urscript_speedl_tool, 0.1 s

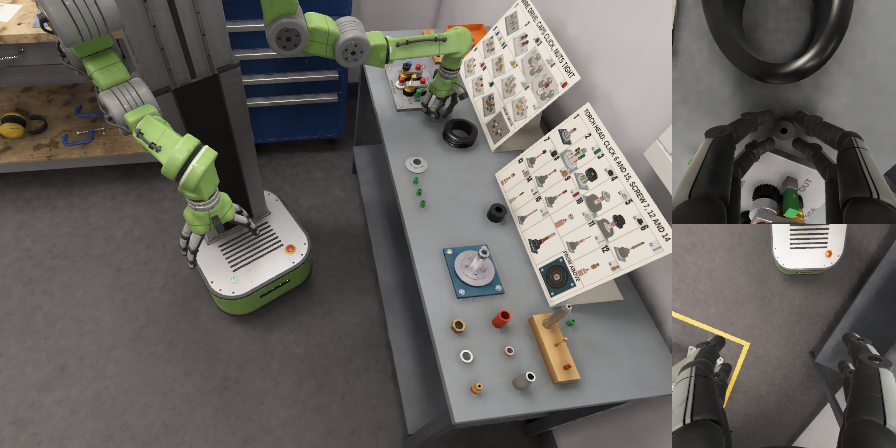R -229 787 472, 0 100 0, 83 0 56, 126, tips 18 -74 147, 18 74 147, -18 74 147, -18 -74 147. L 350 939 1057, 0 100 0, -85 0 -53, 20, tips 18 18 147, 18 -18 147, -18 -18 147, -18 18 147. Base. Camera 1761, 2 83 55, 100 -2 0

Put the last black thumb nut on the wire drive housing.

speedl(in_tool([0.000, 0.000, 0.000, 0.00, 0.00, 0.00]), a=5) # right
rq_move(0) # right
set_thumb([0.000, 0.000, 0.000]) # right
set_index([0.000, 0.000, 0.000]) # right
set_middle([0.000, 0.000, 0.000]) # right
set_ring([0.000, 0.000, 0.000]) # right
speedl(in_tool([0.000, 0.000, 0.000, 0.00, 0.00, 0.00]), a=5) # left
rq_move(215) # left
set_thumb([0.000, 0.000, 0.000]) # left
set_index([0.000, 0.000, 0.000]) # left
set_middle([0.000, 0.000, 0.000]) # left
set_ring([0.000, 0.000, 0.000]) # left
set_base([0.000, 0.000, 0.00])
